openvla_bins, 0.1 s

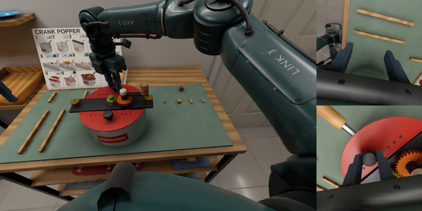R -163 -73 493, 0 70 72, 87 35 -34, 28. L -439 4 369, 1 69 72, -8 -72 69, 60. Base. Head -13 46. Camera 1302, 0 -70 -72

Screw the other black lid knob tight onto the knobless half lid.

128 128 128 128 152 152 0 128 128 128 128 128 128 140 128 128 128 128 128
